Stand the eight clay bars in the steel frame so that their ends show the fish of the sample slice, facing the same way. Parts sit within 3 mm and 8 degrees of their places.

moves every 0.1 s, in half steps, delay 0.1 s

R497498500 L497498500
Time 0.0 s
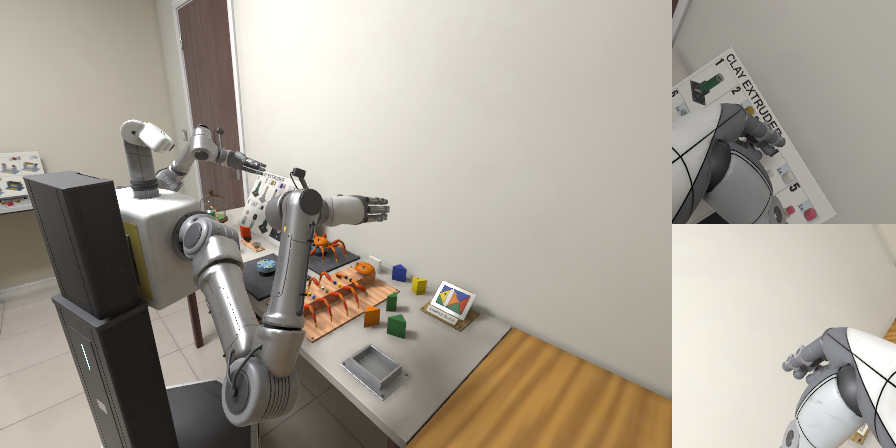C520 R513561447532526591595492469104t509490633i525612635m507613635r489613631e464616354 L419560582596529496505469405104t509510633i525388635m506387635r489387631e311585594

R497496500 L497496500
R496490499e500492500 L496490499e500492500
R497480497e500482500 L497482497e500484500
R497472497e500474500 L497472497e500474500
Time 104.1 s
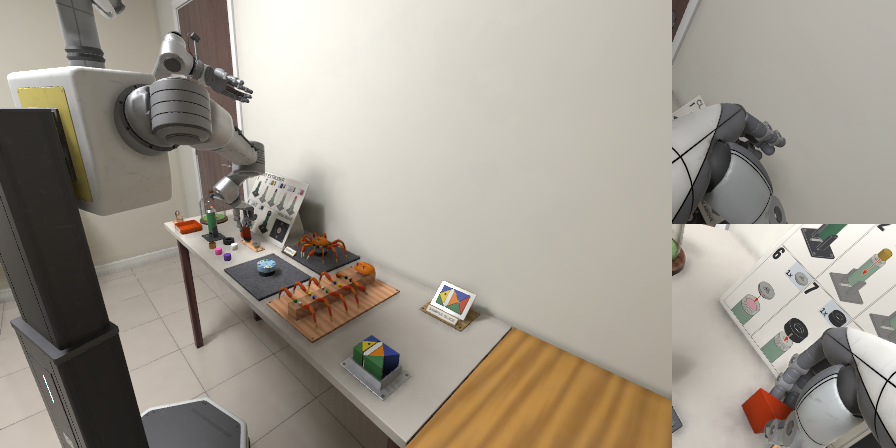C520 R393633591499600500541500591018t516532634i525567636m507567636r489543571e428541503 L416486557596529496505469405104t509510633i525388635m506387635r489387631e308510570

R501490496t501512497i499495499m500495498
R501478496t501510497i499495499r500500497
R501452496t501510497r500500497
R503430493t501510497i499494498m499494498r500500497
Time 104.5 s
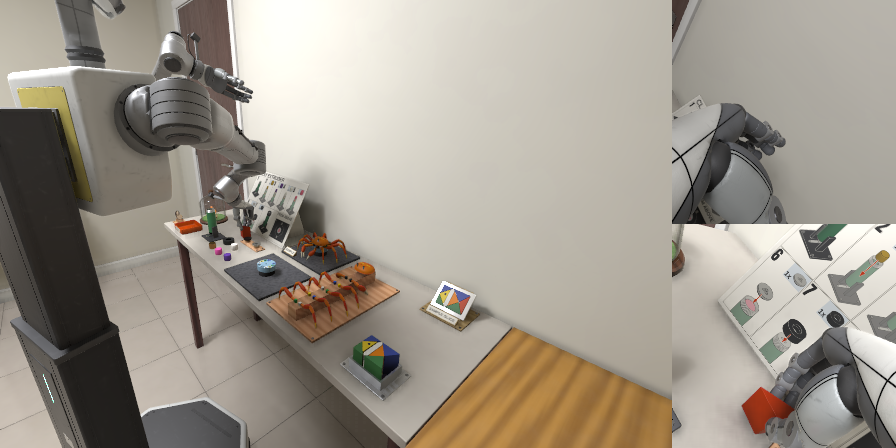C520 R393631591499600500541500591016t516535634i525567636m507567635r489543568e429540503 L416486557596529496505469405104t509510633i525388635m506387635r489387631e308510570

R514416480500504500500t500510497r500500497
R524416460500510500500t500510497r500501497
R540432437500518500500t500510497m500495498r500501497e576460495
R553454419498522499500t500510497r500501497
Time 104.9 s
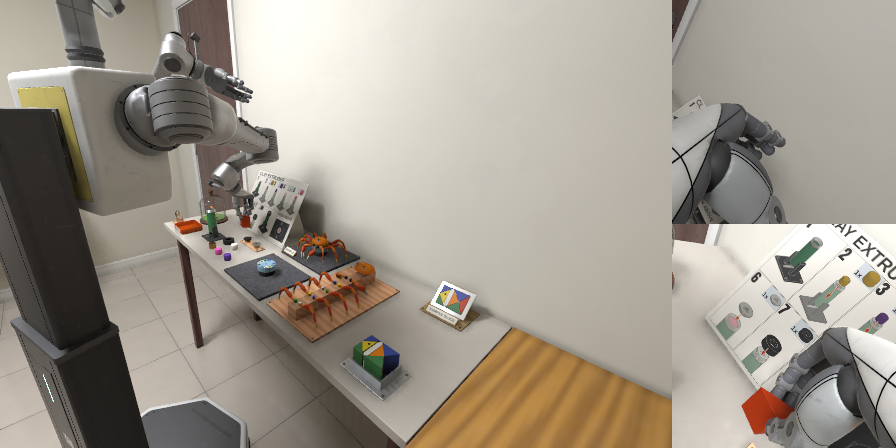C520 R397614586500600501545499589015t516534634i525566635m506566635r489544564e445528504 L416486557596529496505469405104t509510633i525388635m506387635r489387631e308510570

R559476408497526500500t500510497r500501498
R561492405497526500500t500510497
R562500404497526500500t500510497r500502499
R562500404498526499500t500510497
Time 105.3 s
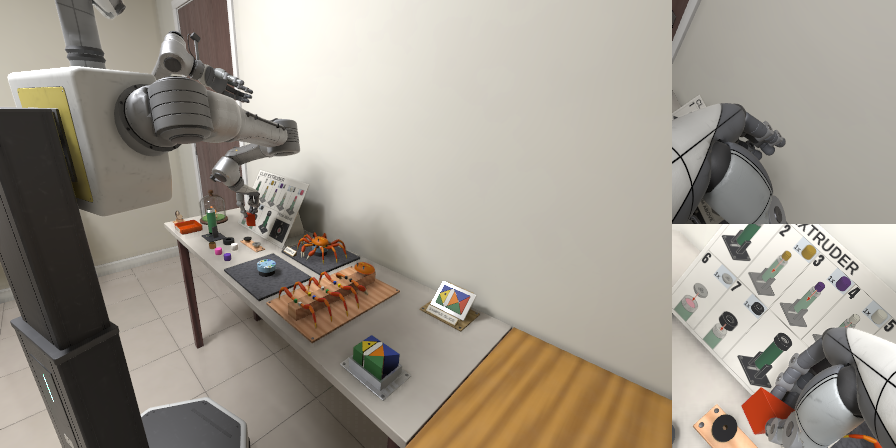C520 R408610568499600501560499580016t516534634i525566635m507566635r489545561e461524499 L416486557596529496505469405104t509510633i525388635m506387635r489387631e308510570

R562500404498528499500t500510497e560504467
R562498404498528499500t500510497e560504464
R564500402497528500500t500510497e561506459
R562500404497526500500t500510497e557504458
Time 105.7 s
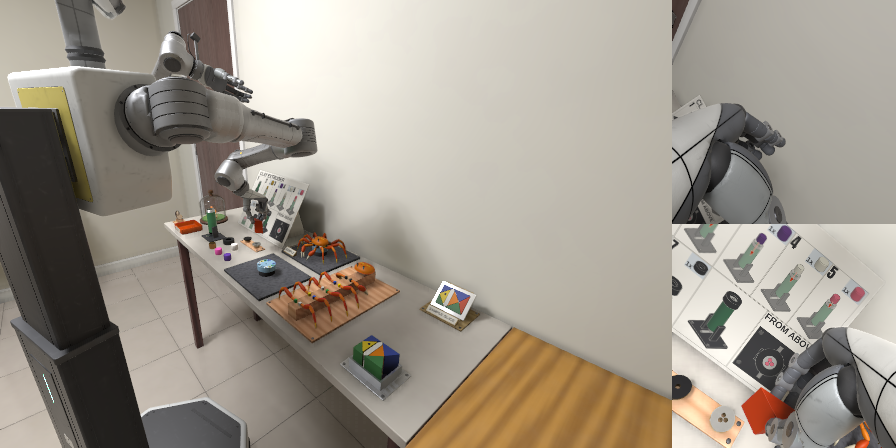C520 R420610551500600502572499569016t516534634i525566635m507566635r489547560e471524494 L416486557596529496505469405104t509510633i525388635m506387635r489387631e308511569

R562500404498526499500t500510497e552506457
R562500404498526499500t500510498e552506455
R562500404498528499500t500510498e552506452
R562500404497528500500t500510497e551508446
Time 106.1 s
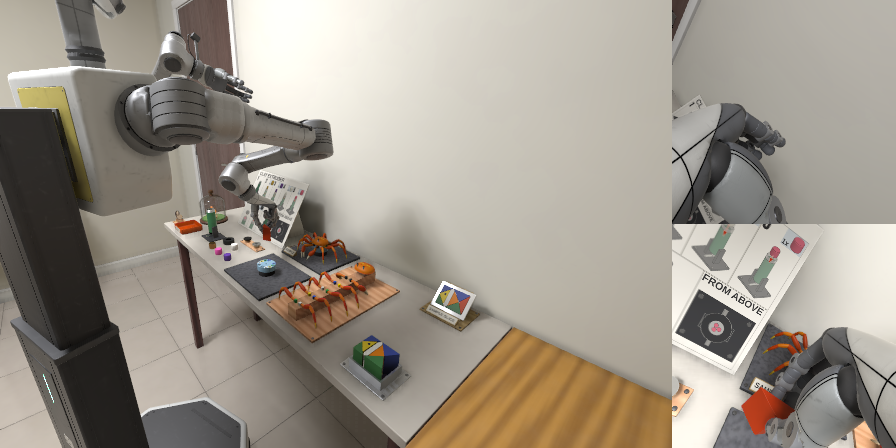C520 R434610530500600502585499553016t516534634i525566635m507566635r489547560e485525482 L416486557596529496505469405104t509510633i525388635m506387635r489387631e308511569

R562500404498528499500t500510497
R564500402498526499500t500510497
R562500404498526499500t500510497
R562500404498528499500t500510497e544478448
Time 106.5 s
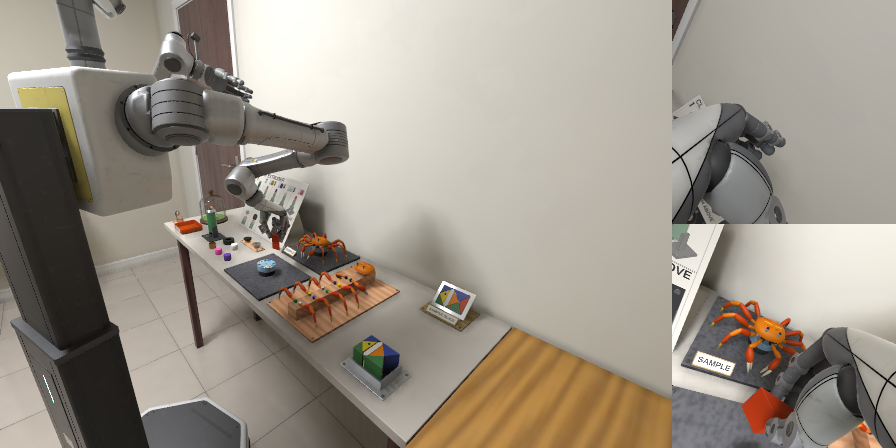C520 R445610513500600502592499538016t516534634i525566635m507566635r489547560e494525473 L416486557596529496505469405104t509510633i525388635m506387635r489387631e308511569

R562500404498528499500t500510497e540476447
R561498405498526499500t500510497e543480437
R559500404497526500500t500510497
R561500405498528499500t500510497
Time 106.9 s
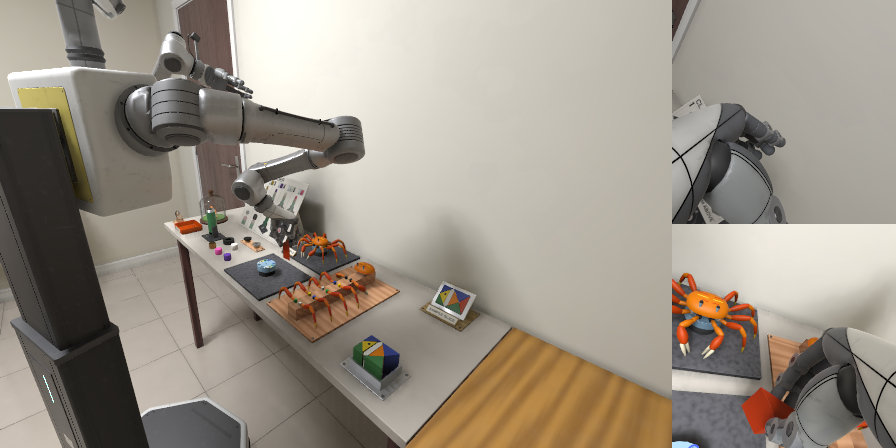C520 R458610494500600502598499520016t516534634i525566635m507566635r489547560e503522460 L416486557596529496505469405104t509510633i525388635m506387635r489387631e308511569

R561500405498528499500t500510497
R561500405500526500500t500510497
R558500406500526500500t500510497
R558498406498526499500t500510497
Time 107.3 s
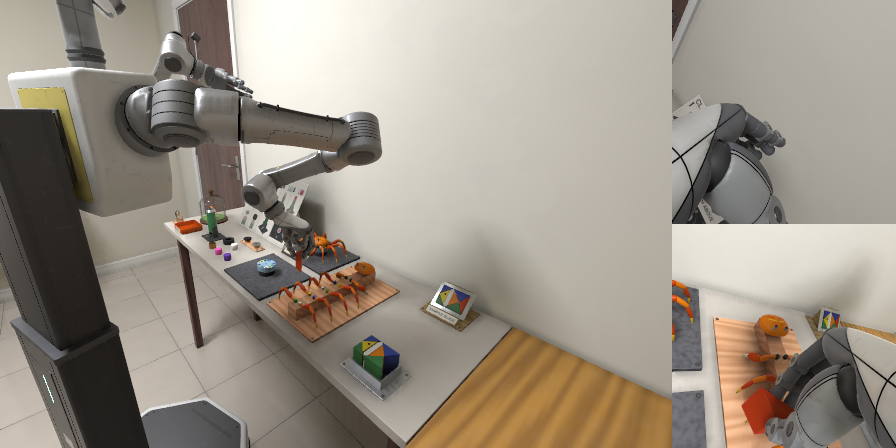C520 R470610474500600502600500501016t516534634i525566635m507566635r489547560e511519442 L416486557596529496505469405104t509510633i525388635m506387635r489387631e308511570

R558498406498526499500t500510497
R560498407498526499500t499510498
R561498405500526500500t499510498
R560498407500526500500t499510497
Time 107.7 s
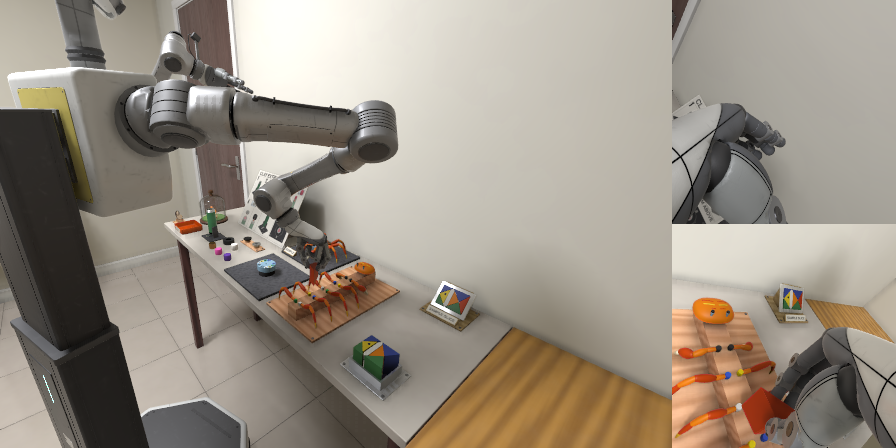C520 R483610455501600501598499482016t516534634i525566635m507566635r489547560e516513421 L416486557596529496505469405104t509510633i525388635m506387635r489387631e308511570

R558498406500526500500t499510497
R557498407498526499500t499510497
R559498408498526499500t499510497
R559498408498526499500t499510497
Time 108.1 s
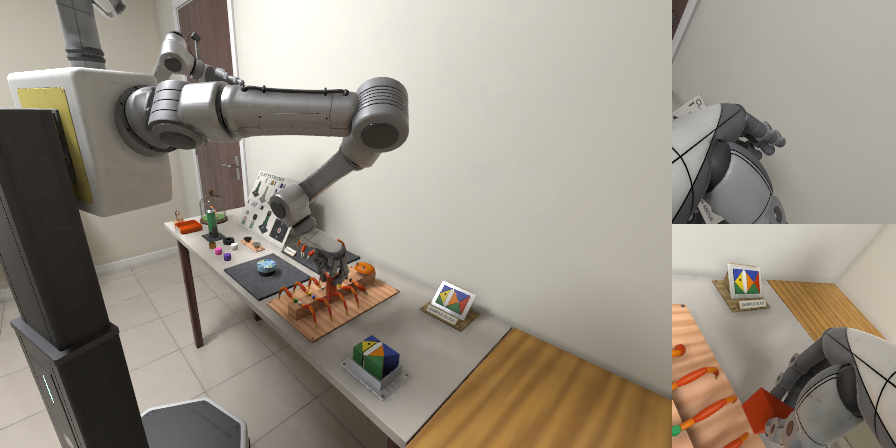C520 R497611433501600501593500462016t516534634i525566635m507566635r489547560e514502394 L416486557596529496505469405104t509510633i525388635m506387635r489387631e308511569

R559496408500526500500t499510497i500495499
R560496407501526498500t499510497
R560496407501526498500t499510497
R558498406498526499500t499510497
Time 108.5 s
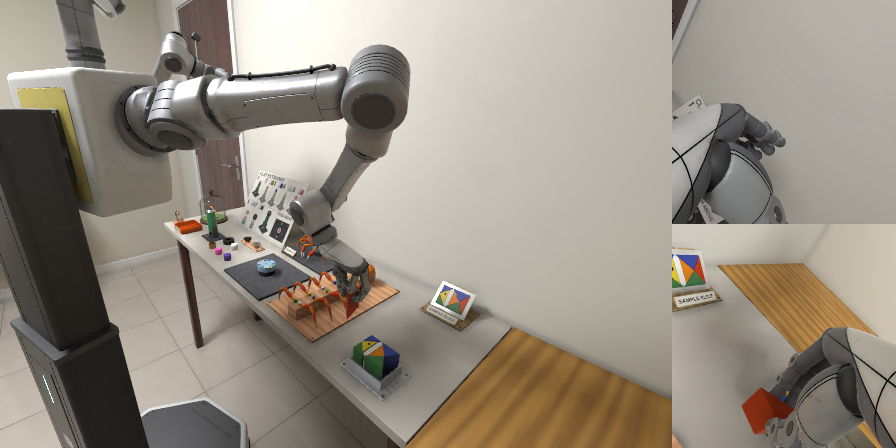C520 R508611417501600501585500448016t516534634i526566635m507566635r489547560e510495382 L417486557596529496505469405104t509510633i525388635m506387635r489387631e308511569

R557498407498526499500t499510497
R556500412500526500500t499510497
R551512418500524500500t499510497
R542526431498520499500t499510497
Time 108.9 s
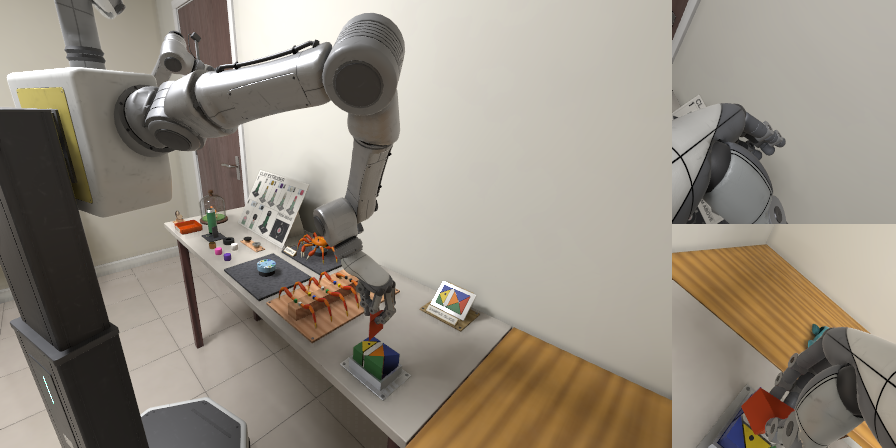C520 R522611396501600501572500431016t516534634i526566636m507566635r489547560e503487370 L417486557596529496505469405104t509510633i525388635m506387635r489387631e308511569

R526528455498512499500t499510497i499495498
R513520477500506500500t499510497
R502508491t499510497
Rt499510497
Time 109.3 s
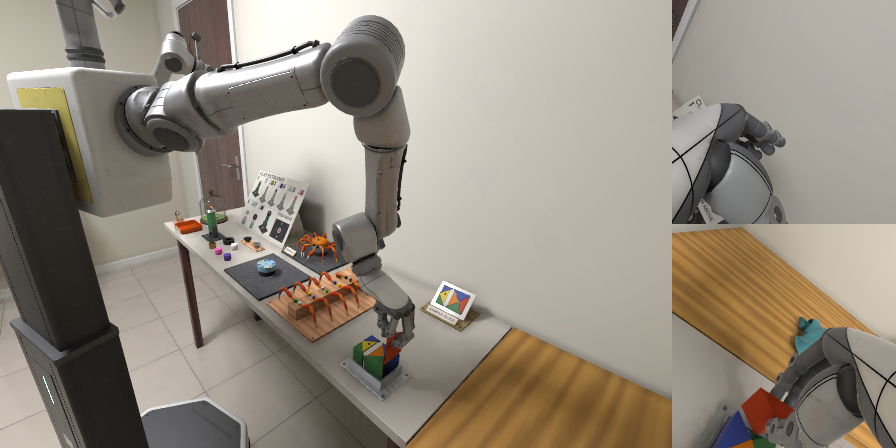C520 R528616388501600501567500426016t516534634i526566635m507566635r489547560e504489371 L417486557596529496505469405104t509510633i525388635m506387635r489387631e308511569

Rt499510497
Rt499510497
Rt499510497
Rt499510497
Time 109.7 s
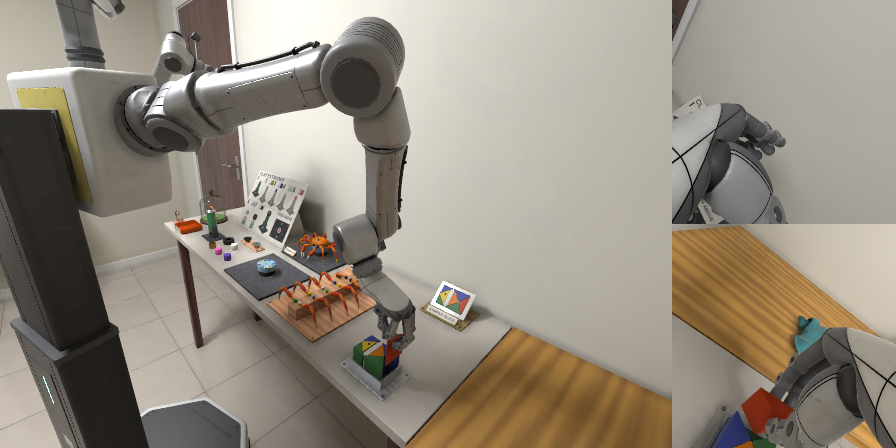C520 R528617387501600501567500425016t516534634i526566635m507566635r489547560e504489371 L417486557596529496505469405104t509510633i525388635m506387635r489387631e308511569

R496498502t499510497
R495498503t499510497
Rt499510497
Rt499510497
Rt499510497
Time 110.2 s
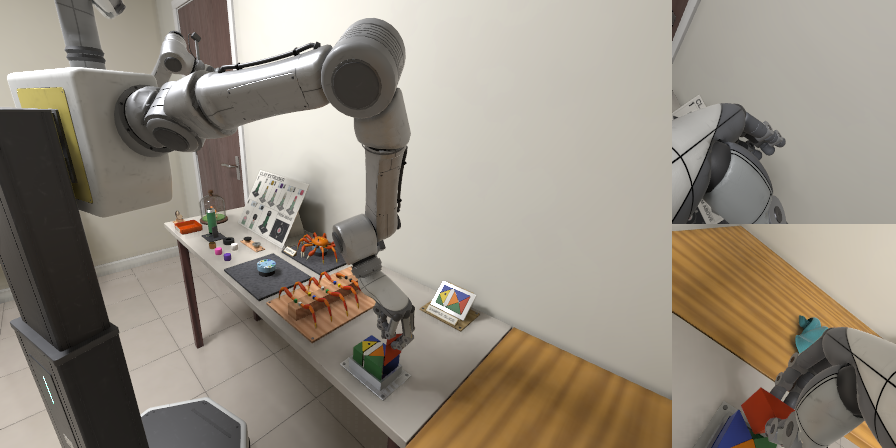C520 R527617388501600500567500425016t516534634i526566635m507566635r489547560e504489371 L417486557596529496505469405104t509510633i525388635m506387635r489387631e308511569

Rt499510497
R497498500498500499500t499510497
R496500499t499510497
R494504498498498499500t499510497
R495508496t499510497
R496514499498500499500t499510497
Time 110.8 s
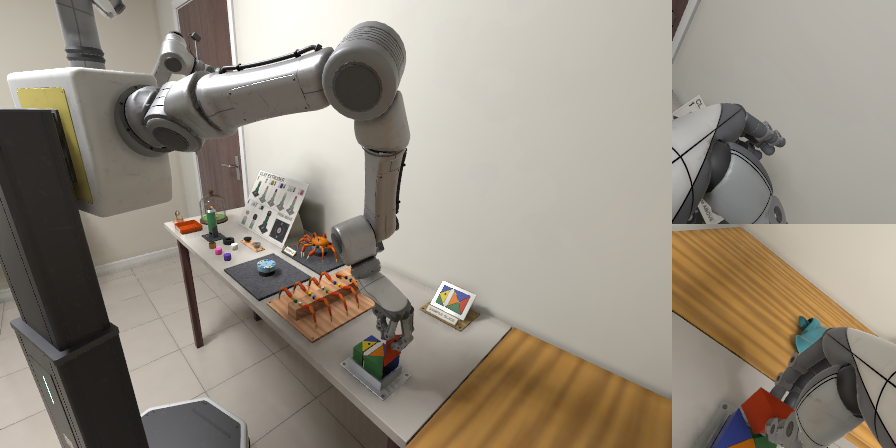C520 R527618387502600499567498426016t516534634i526566635m507566635r489547560e505490372 L417486557596529496505469405104t509510633i525388635m506387635r489387631e308511569

R494522501t499510497
R493526502t499510497
R495528503t499510497e516524525
R495526503t499510498
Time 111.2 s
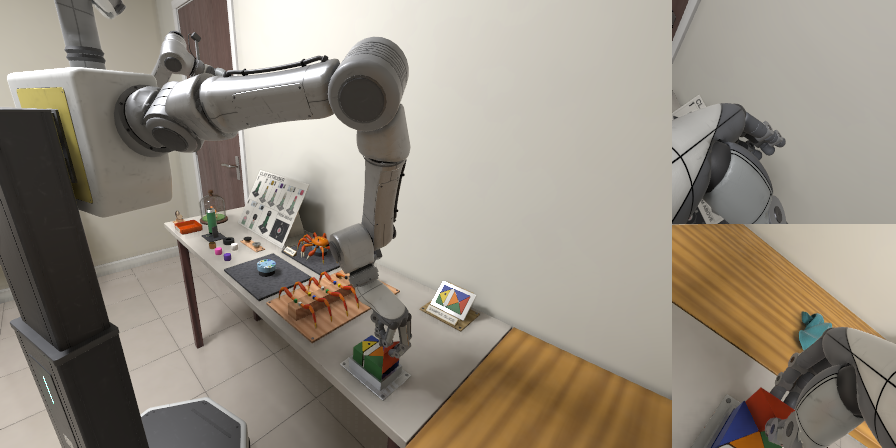C520 R527623388502600499567498426016t516534634i526566635m507566635r489547560e507494374 L417486557596529496505469405104t509510633i525388635m506387635r489387631e308511569

R496522502t499510498
R496518499t499510497
R498512499t499510497
R497506500t499510497
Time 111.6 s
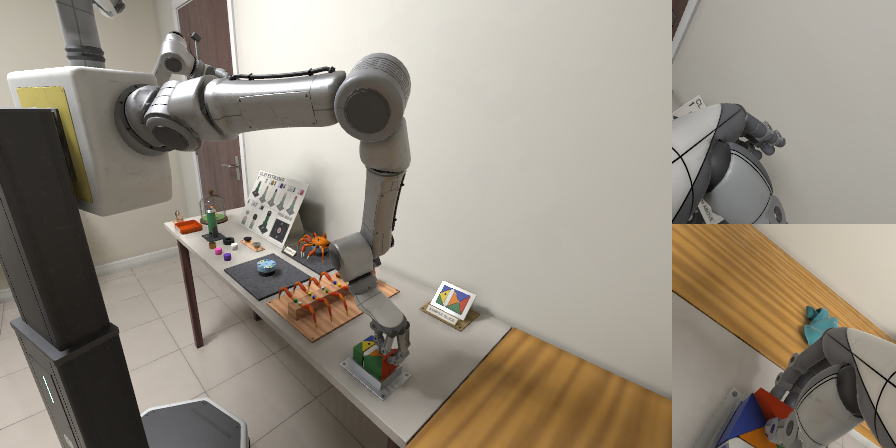C520 R526628388502600499567498426016t516534634i526566635m507566635r489547560e509498378 L417486557596529496505469405104t509510633i525388635m506387635r489387631e308511569

R497502500t499510497
R498504499t499510497
R498504499t499510497
Rt499510498
Rt499509498
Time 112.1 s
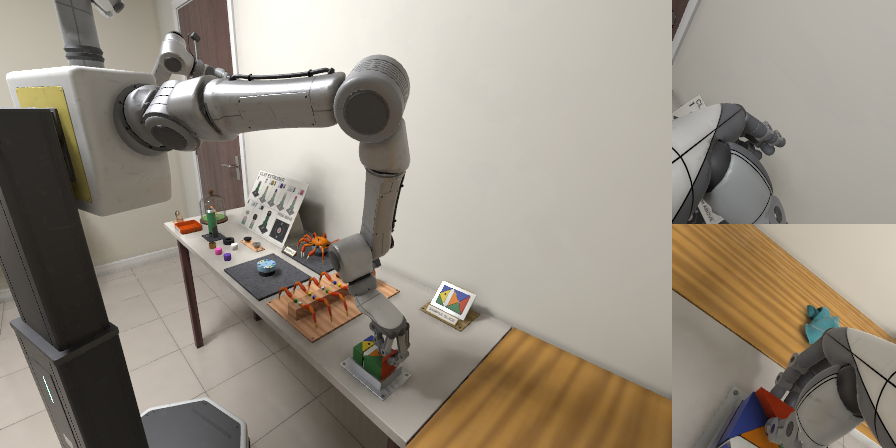C520 R526628388502600499567498426015t516535634i526566635m507566635r489547560e509499378 L416486557596529496505469405104t509510633i525388635m506387635r489387631e308511569

Rt499509498
Rt499506498i499496499m500497499
Rt500501500i500499500m500499500
Rt500499500i500501500m500501500
hold
Rt500499500i500501500m500501500
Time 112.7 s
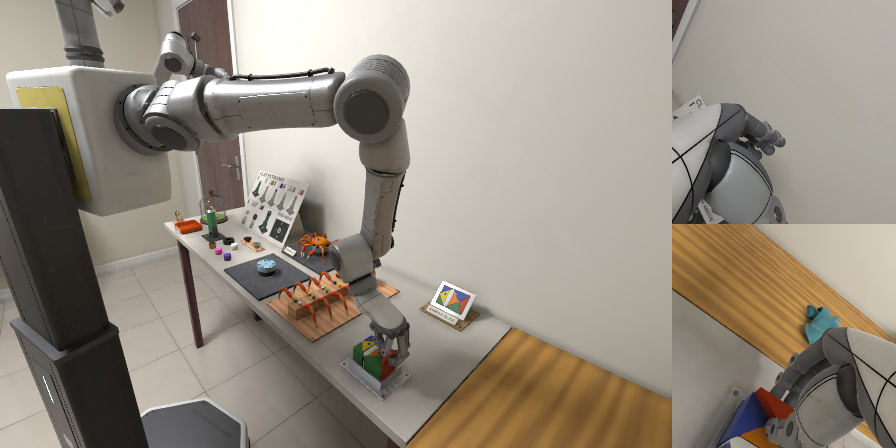C520 R526628388502600499567498426017t516534634i526567636m507567636r489547560e509499378 L416486557596529496505469405104t509510633i525388635m506387635r489387631e308511569

Rt500498500
hold
Rt499497500m500500499
Rt499497501i500500499
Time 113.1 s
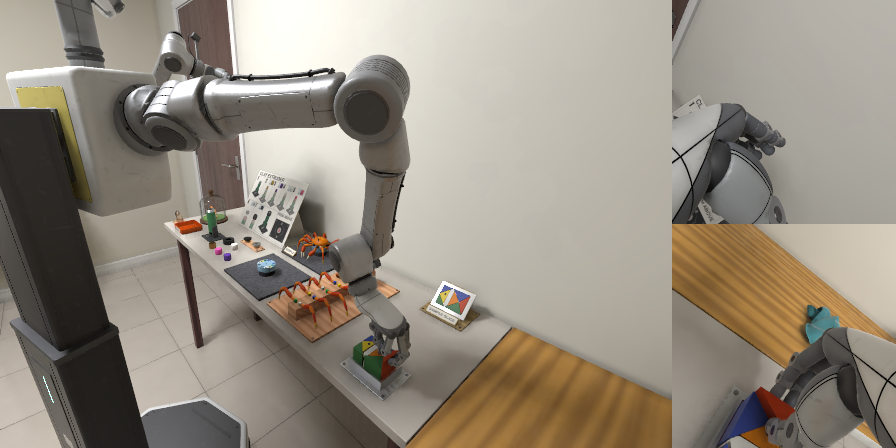C520 R526628388502600499567498426018t516534633i526569636m507569636r489547560e509499378 L416486557596529496505469405104t509510633i525388635m506387635r489387631e308511569

hold
Rt499496501
Rt499496501
hold
Rt499495501
hold
Rt499495502
Rt499495502
hold
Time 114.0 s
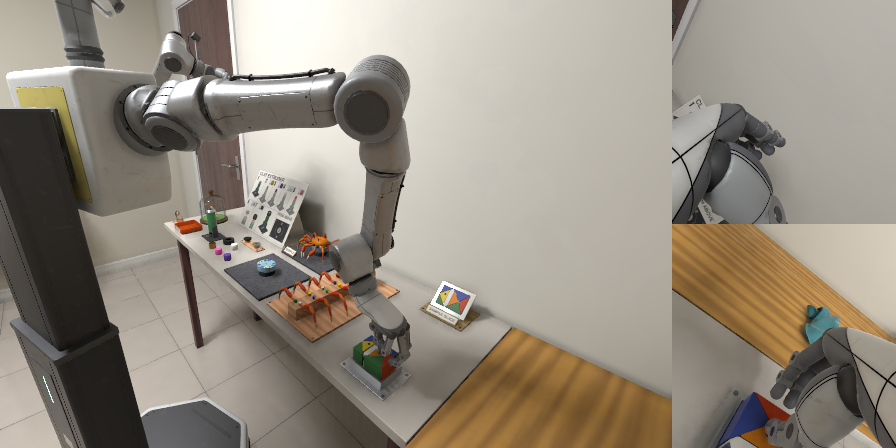C520 R526628388502600499567498426019t516533633i526569635m507569635r489547560e509499378 L416486557596529496505469405104t509510633i525388635m506387635r489387631e308511569

R497502500t499494501
R497498500
R497488500t498491501i500503500m500503500
R496466499t498487501i500507501m500507501r500498504
R494444501t498490500i500510501m500510501r500499506
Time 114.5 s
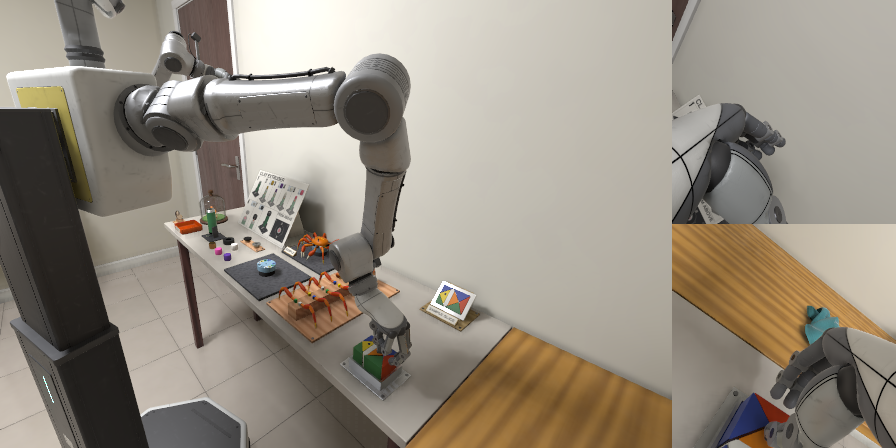C520 R526627388502600499567498426027t515527635i526570635m507570635r489547561e508496377 L417486557596529496505469405104t509510633i525388635m506387635r489387631e308511569

R486428504500500500500t499493499i500511500m500511500r500499506
R477422510t500498499i500507500r500499506
R469420516r500498505
R462424518
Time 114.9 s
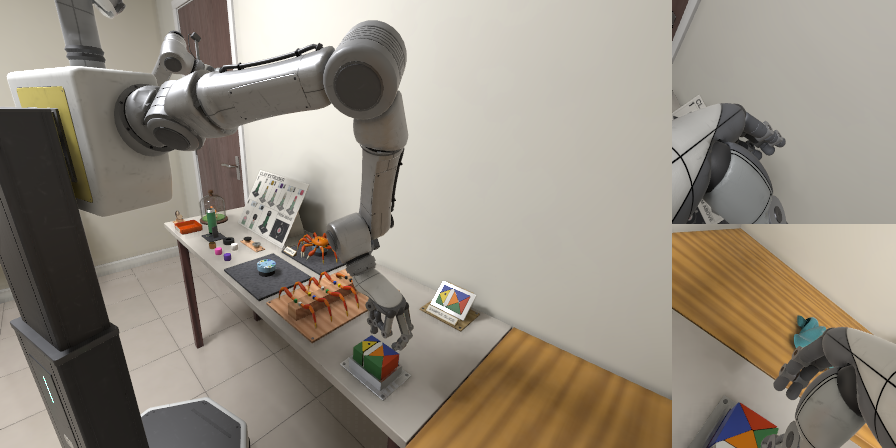C520 R524614389502600499567498426047t513519634i526582635m507582635r489545568e504488371 L416486557596529496505469405104t509510633i525388635m506387635r489387631e308511569

R461430520
R465442518
R477462512
R487480507
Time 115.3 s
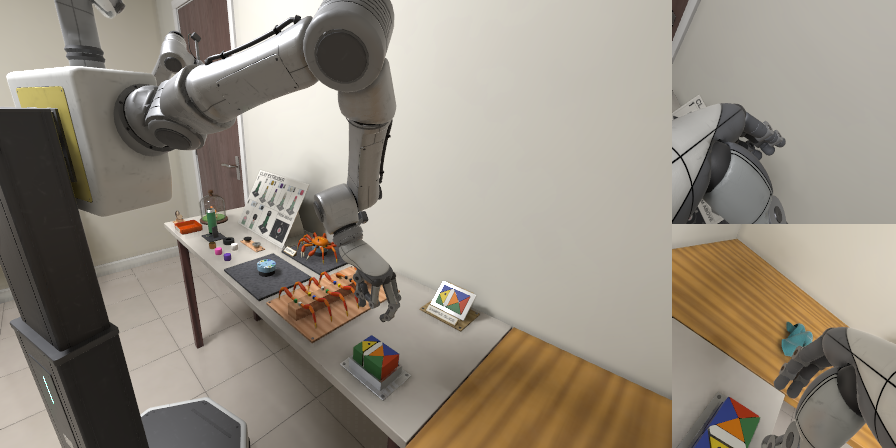C520 R517600393502600499567498426047t513519634i526582635m507583635r489543571e499480365 L417486557596529496505469405104t509510633i525388635m506387635r489387631e308511569

hold
hold
R498498499
hold
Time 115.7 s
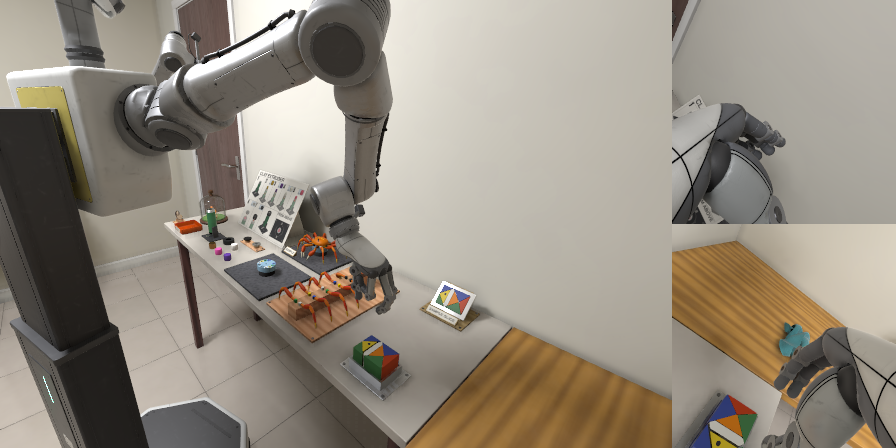C520 R516598394502600499567498426047t513519634i526582635m507583635r489543571e498479364 L417486557596529496505469405104t509510633i525388635m506387635r489387631e308511569

hold
hold
hold
hold
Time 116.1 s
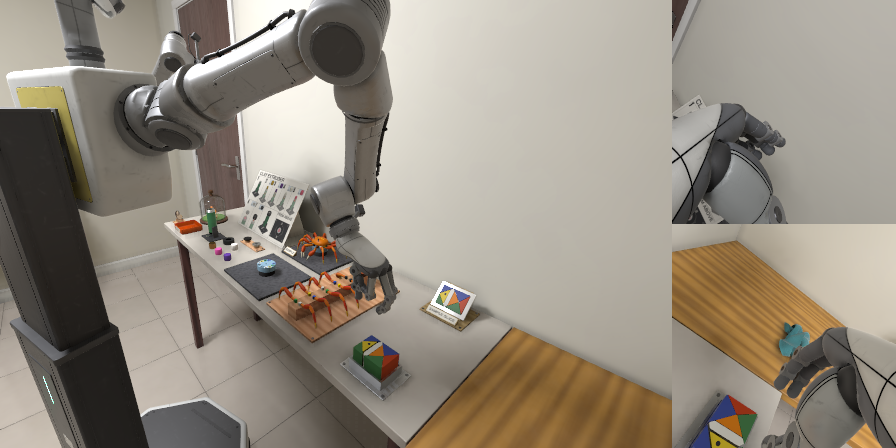C520 R516598394502600499567498426047t513519634i526582635m507583635r489543571e498479364 L416486557596529496505469405104t509510633i525388635m506387635r489387631e308511569

hold
hold
hold
hold
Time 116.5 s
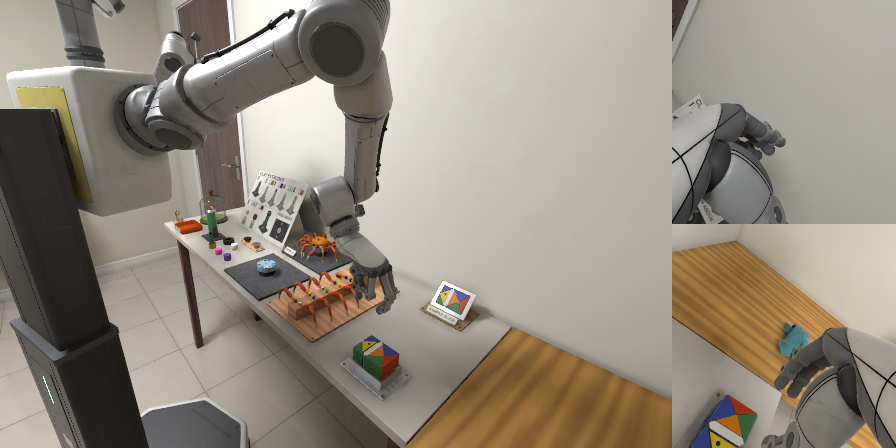C520 R516598394502600499567498426047t513519634i526582635m507583635r489543571e498479364 L417486557596529496505469405104t509510633i525388635m506387635r489387631e308511569

done
